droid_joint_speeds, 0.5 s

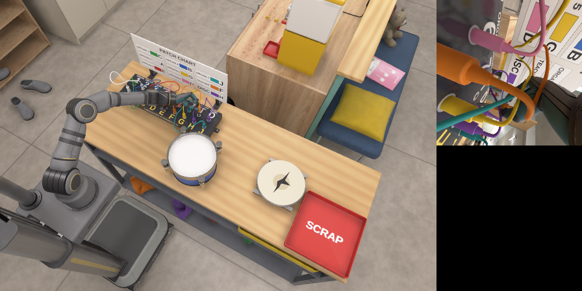R joints -18 61 -36 76 -81 30 64, 648 -217 105, -3 -90 -44, 99 -9 11, 2, tips 9 28 105, 16 47 106, 5 38 53. Torso joints 579. Base. Camera 8 -680 1259, 39 22 -89, 48 -87 0

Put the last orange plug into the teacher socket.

[-0.10, 0.07, -0.12, 0.08, -0.18, -0.05, 0.52, 1.00, 0.000, 0.000, 0.000, 0.000, 0.000, 0.000, 0.000, 0.000, 0.000, 0.000, 0.000, 0.000, 0.000]
